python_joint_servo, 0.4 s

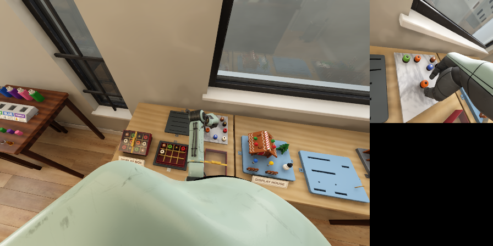R joints -41 14 88 -28 -79 51, 567 307 83, 0 0 -100, 98 -18 0, 17, tips 20 31 148, 20 82 150, 8 52 89, -13 48 79. Torso joints 747. Base. Head 44 56. Camera 81 49 915, 40 39 -83, 69 -72 0
arm.servo_j([-0.708, 0.248, 1.540, -0.496, -1.377, 0.886])
arm.gripper.move(0.017)
arm.move_thumb(0.020, 0.031, 0.148)
arm.move_index(0.020, 0.082, 0.150)
arm.move_middle(0.008, 0.052, 0.089)
arm.move_ring(-0.013, 0.048, 0.079)
torso.move(0.747)
base.move(0.000, 0.000, 0.000)
head.move(0.767, 0.979)

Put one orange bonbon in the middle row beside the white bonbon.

arm.servo_j([-0.685, 0.261, 1.466, -0.500, -1.306, 0.899])
arm.gripper.move(0.016)
arm.move_middle(0.007, 0.052, 0.089)
head.move(0.764, 0.979)
